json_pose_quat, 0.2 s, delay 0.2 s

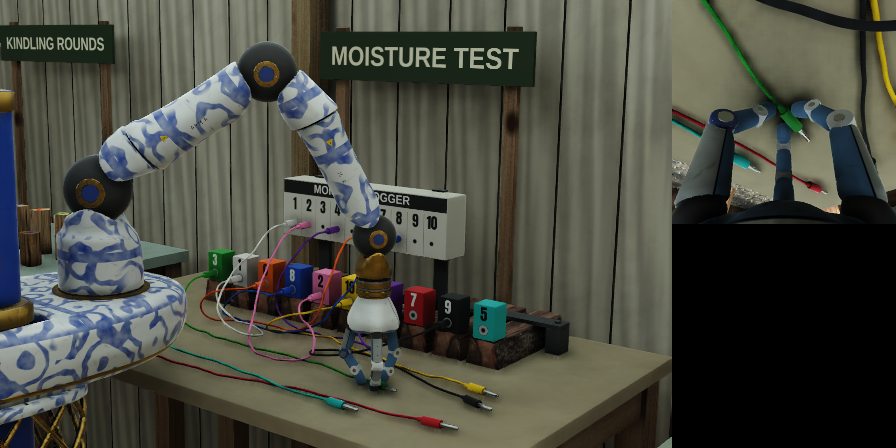R 371 -334 794, -1 -1 -100, 30 -96 0, 22, tips 0 -19 146, 16 9 146, -17 9 146. Base. Camera -921 -1345 1364, 75 64 -18, 65 -76 1
{"arm": {"position": [0.371, -0.334, 0.794], "rotation": [0.002, 0.989, 0.150, -0.004], "gripper": 0.022, "thumb": [0.000, -0.019, 0.146], "index": [0.016, 0.009, 0.146], "middle": [-0.017, 0.009, 0.146]}, "base": [0.000, 0.000, 0.000]}

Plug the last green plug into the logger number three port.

{"arm": {"position": [0.370, -0.333, 0.791], "rotation": [0.001, 0.989, 0.150, -0.005], "gripper": 0.015, "thumb": [0.000, -0.013, 0.146], "index": [0.015, 0.009, 0.146], "middle": [-0.015, 0.009, 0.147]}}
